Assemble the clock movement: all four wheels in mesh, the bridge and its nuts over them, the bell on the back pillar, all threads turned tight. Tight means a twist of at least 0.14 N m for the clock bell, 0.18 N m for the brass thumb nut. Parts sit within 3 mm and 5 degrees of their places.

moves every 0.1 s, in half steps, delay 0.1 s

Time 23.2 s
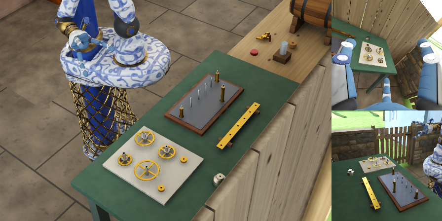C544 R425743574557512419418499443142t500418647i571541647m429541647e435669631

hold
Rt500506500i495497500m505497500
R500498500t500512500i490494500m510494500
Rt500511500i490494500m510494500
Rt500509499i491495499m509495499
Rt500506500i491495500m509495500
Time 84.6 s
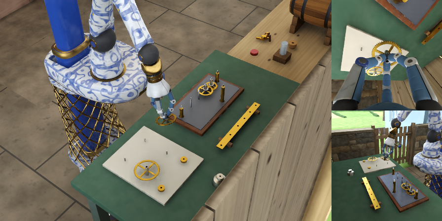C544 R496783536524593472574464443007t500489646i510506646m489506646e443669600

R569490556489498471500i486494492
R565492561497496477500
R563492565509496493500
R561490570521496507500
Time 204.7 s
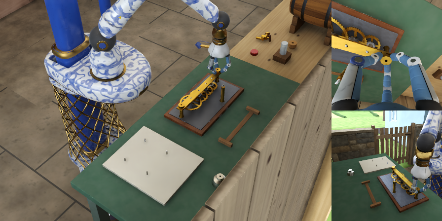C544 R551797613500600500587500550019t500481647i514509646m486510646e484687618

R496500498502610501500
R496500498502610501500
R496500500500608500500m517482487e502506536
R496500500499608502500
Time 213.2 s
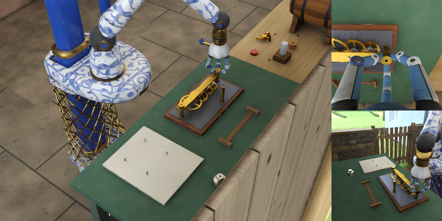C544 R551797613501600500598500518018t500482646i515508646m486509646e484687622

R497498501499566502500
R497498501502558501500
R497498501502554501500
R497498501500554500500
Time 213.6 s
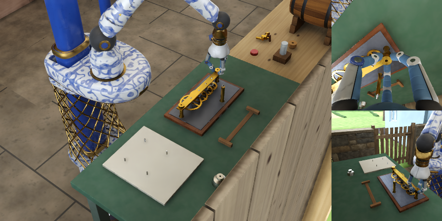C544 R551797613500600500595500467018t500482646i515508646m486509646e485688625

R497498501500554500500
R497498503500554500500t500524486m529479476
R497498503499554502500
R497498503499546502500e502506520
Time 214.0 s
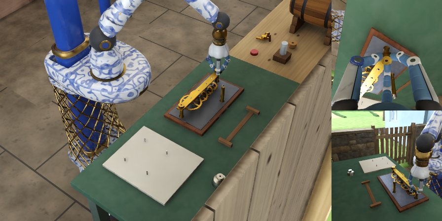C544 R551797613500600500573500432018t500482646i515508646m486509646e485689629

R497498503500536500500
R497498503500532500500
R497498503500532500500
R497498503500532500500
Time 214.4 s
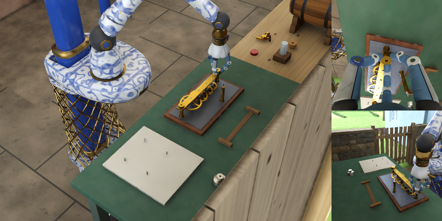C544 R551797613500600500554500416018t500482646i515508646m486509646e485690631

R497498503502532501500
R498498504502534501500
R498498504499534502500
R498498504499532502500i468485477m527478476
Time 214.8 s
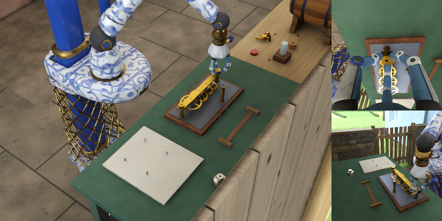C544 R551797613500600500531500405018t500482646i516507646m487510646e485690633

R498498504500532500500
R498498504500532500500
R498498504500532500500i467486477m526476476
R498498504502532501500
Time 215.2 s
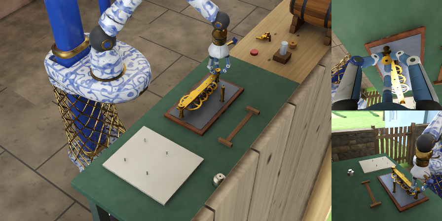C544 R551797613500600499504499400018t500482646i516507646m487511646e485691635

R498498504502534501500
R498498504500534500500i466487477m526475476
R498498504500532500500
R498498504500522500500
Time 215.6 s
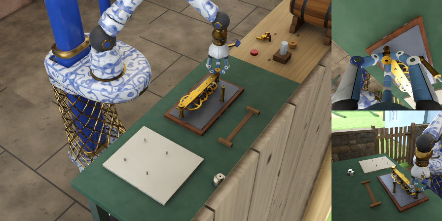C544 R551797613500600500482500402018t500482646i516507646m487510646e485692637

R499498502500514500500e502506512
R500500500500500500500i465488476m525474476e500500500
hold
hold
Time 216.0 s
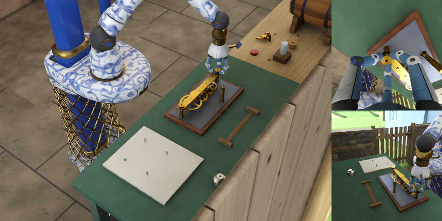C544 R551797613501600500472500404018t500482646i516506646m488511646e485692638

hold
Ri464489476m524473476
Rt501522488i468487478m525477477
R499498502t500510495i484495492m512489492
R499496502t500499500i500500501m500500501
R500494500i501500500m499500500
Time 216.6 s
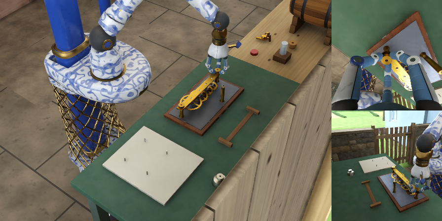C544 R551797613500600500473500404021t500481646i517507647m487511646e485692637

R500492500t500499500i501501500m498500500
R500486500500498500500t500498500i501501499m498500499
R498478499500492500500t500496500i502502499m497501499
R493468486500488491500t500494500i506505499m492503499
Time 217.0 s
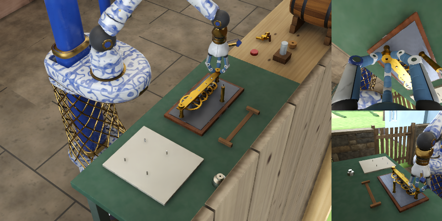C544 R551793613501600500476500403026t500478646i519508647m484512646e484691637

R487458466497484477500t500496500i505505500m493502500
R473464438493480466500i503504500
R461480415489478460500m497500501
R451490407484478462500t500499500
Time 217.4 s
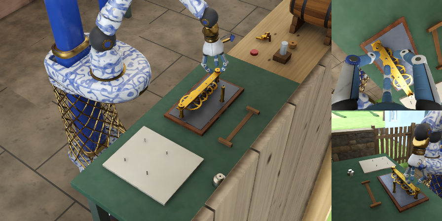C544 R546787601524597497490500401037t500474646i524513646m478514646e470678628

R441494409480480472500
R438498412478480486500
R435498415480480500500
R433498418489478519500
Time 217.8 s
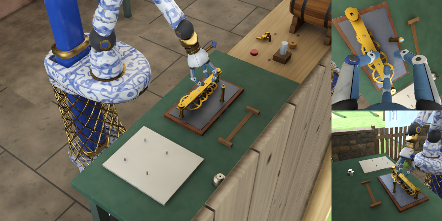C544 R533786581537592489504486401038t500473646i524513646m477514647e458671616

R431498424497478538500
R426502424503480543500
R426506431507480540500e536514483
R433512443510480533500
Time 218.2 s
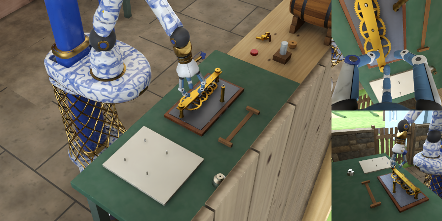C544 R519786567516598493522489403038t500473646i524513646m477514647e460672612

R448522458510482526500
R467526475507488518500
R487522490502492510500
R496512498500496504500
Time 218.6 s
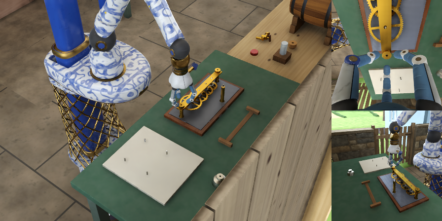C544 R509791559501600500534500406038t500473646i524513646m477514647e468676607

R500504500
hold
R500500500
hold
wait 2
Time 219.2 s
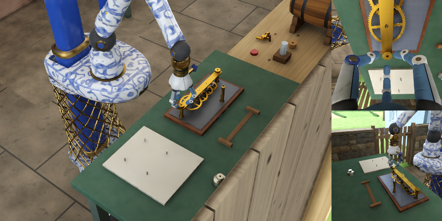C544 R508792559499600500535500406038t500473646i524513646m477514647e469677607

R501508498t500499500m500499500
R501514498t500504499i494497498m506496498
R500518500t500501500i498499500m501499500
R500516500t500504499i494497498m506497498
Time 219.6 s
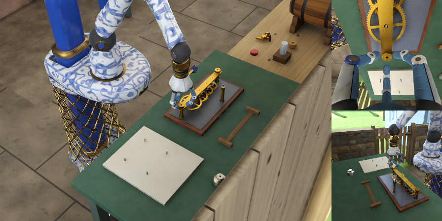C544 R509795559499600500535500406032t500475646i521512646m480512646e471678606

R500512500t500510497i488493495m513493495
Rt500499501i502501501m498501501
Rt500496502i505503502
Rt500494502i506504502m492504502
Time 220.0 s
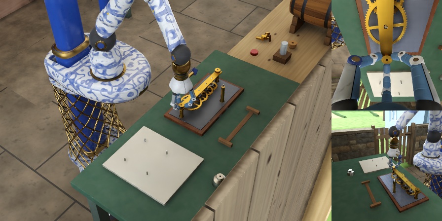C544 R509796559499600500535500406030t500476646i520511646m481511646e472678606

Rt500498501i503502501m496502501
Ri501501500m499501500
R500500500t500503500i498499500m503499500
R500502500t500506500i496498500m504498500
R500502500500502500500m504497500
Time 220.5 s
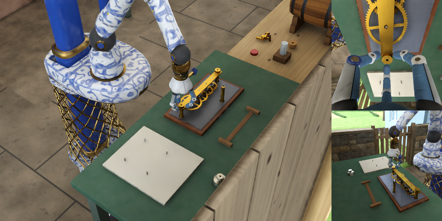C544 R509796559499600500535500406031t500477647i521512646m479512647e472678606

R500500500500504500500t500505500i496498500m504497500
Rt500506500i496498500m504497500
R500500500500504500500t500506500i496498500m505498500
R498500499500506500500t500500499i500500499m505498500
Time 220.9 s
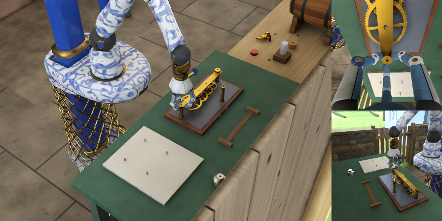C544 R509796559499600500533500406023t500482647i518511647m483510647e472679606

R499500497500508500500t500510495i488493494m512493494
R501500498500512500500t500520489i476486485m523486485
R500500500500522500500t500528483i467482476m530482475
R500500500500530500500t500527484i468483477m529483477
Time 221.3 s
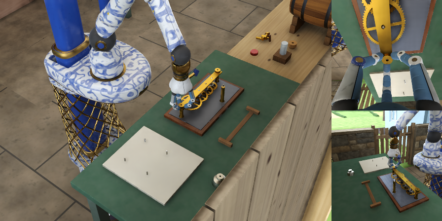C544 R508797559499600500522500403019t500483646i518508646m486508646e473679606

R501498498500532500500i467485477
R503498499500534500500t500525485m527483479
R503498499498534499500i465487477
R502498496498532499500
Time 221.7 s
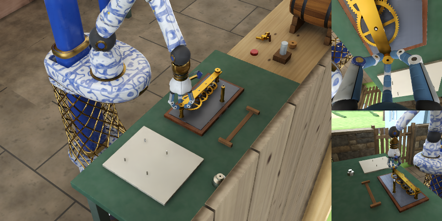C544 R508797559499600500498500400019t500484646i519505646m488510645e474679608

R502498496500524500500i464490477m525479479
R501498498500516500500
R501498498500514500500
R501498498500512500500t501525485i464491477m524477479
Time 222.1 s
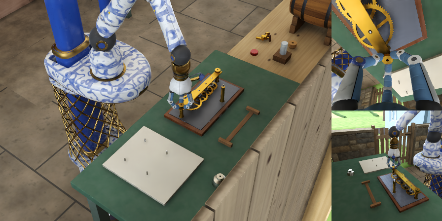C544 R509797559499600500485500401018t500484646i519506646m488511645e475680609

R501498498498512499500
R499498497498512499500t501525485i463492477m523475479
R500498496500512500500
R500498496500512500500
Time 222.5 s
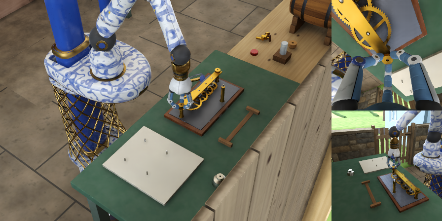C544 R509797559499600500476500403018t500484646i518506646m488511645e475680609

R499498497500512500500t501525485i463493477m522475478
R499498497500512500500
R499498497500514500500t501525485m522474478
R499498497498514499500
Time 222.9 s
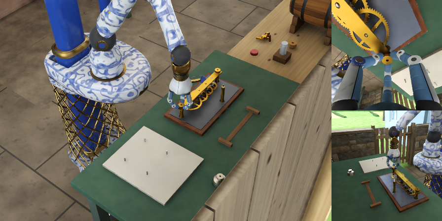C544 R509797559499600501469500405018t500484646i518507646m488510645e476680610

R500500500500498500500t501526485i463493476m522474478
Rt501526485m522474478
Rt501525485
Rt501525485i465489477
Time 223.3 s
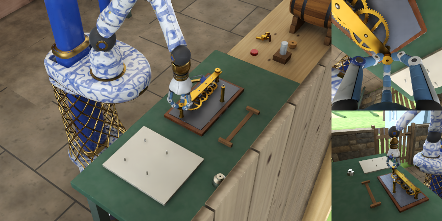C544 R509797559499600501470501405018t500484646i515511646m485508646e476680610

Rt501525485i466488477m525476478
Rt501519491i476489486m519483486
R498498499t500506498i492497497m506495497
R498496499t500499500i500501500m500501500
R498494499i500501500m499501500
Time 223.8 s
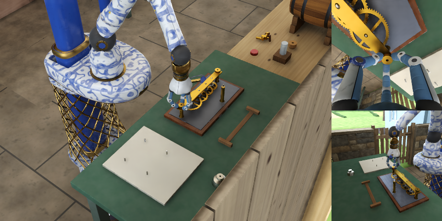C544 R509796559499600501470501405020t500482647i517511646m485508646e476680610

R500492500t500499499i500502499m498501499
R500488500500500500500t500499499i501501499
R500480500t500494499i505503499m494503500
R500468500t500489500i509504500m491506501
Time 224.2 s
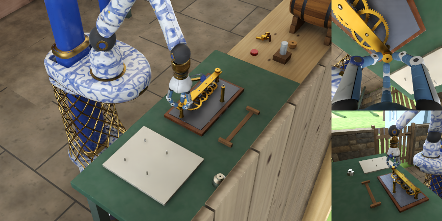C544 R509794559499600501470500405027t500479646i519513646m482510645e474679610

R500456500i507503501
R500454500i504501501
R500460500
R500472500m499501500
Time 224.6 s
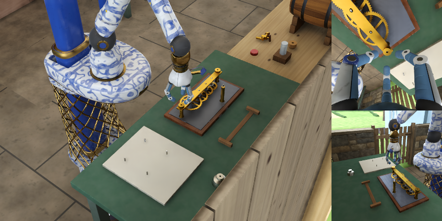C544 R508784559500600501470501405044t500470646i526516647m474515647e468676612

R501482498
hold
R500498500
hold
